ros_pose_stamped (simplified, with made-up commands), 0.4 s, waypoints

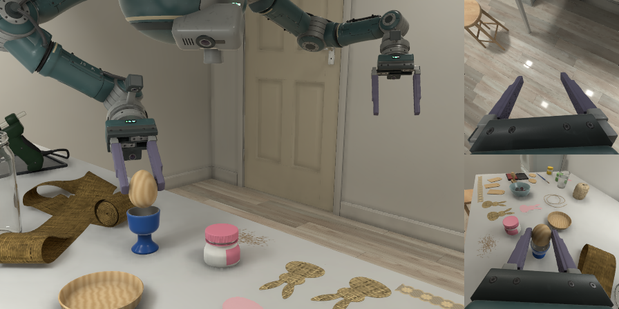R 304 -334 105, 80 -38 -47, -43 -90 1, 41. L 360 345 156, 30 -40 -86, -84 -55 -4, 80. Camera 888 -720 311, -69 68 -23, 70 71 0
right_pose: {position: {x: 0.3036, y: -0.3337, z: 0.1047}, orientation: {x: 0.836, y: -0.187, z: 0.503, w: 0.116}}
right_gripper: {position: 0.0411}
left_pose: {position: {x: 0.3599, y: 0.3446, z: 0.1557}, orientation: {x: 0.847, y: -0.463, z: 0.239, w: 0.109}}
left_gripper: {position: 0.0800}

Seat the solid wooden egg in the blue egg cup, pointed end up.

right_pose: {position: {x: 0.3036, y: -0.3337, z: 0.0787}, orientation: {x: 0.836, y: -0.187, z: 0.503, w: 0.115}}
right_gripper: {position: 0.0323}
left_pose: {position: {x: 0.3602, y: 0.3445, z: 0.1566}, orientation: {x: 0.847, y: -0.463, z: 0.239, w: 0.109}}
